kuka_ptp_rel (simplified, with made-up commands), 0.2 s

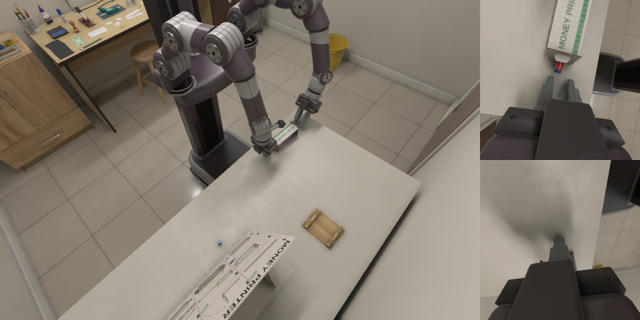R joints -7 37 35 89 35 20 65, 440 -100 21, 1 20 -98, -100 3 0, 0. L joints 6 42 36 84 55 36 -147, 444 122 22, -1 -49 -87, -100 1 1, 27. Torso joints 702. Base. Camera 792 -572 863, -41 37 -83, 73 68 -6

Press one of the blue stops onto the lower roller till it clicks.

R: GRIP(0.2)
L: PTP_REL {A1 0.22, A2 -0.06, A3 -0.04, A4 0.04, A5 -0.23, A6 0.09, A7 0.03}
L: GRIP(35.9)
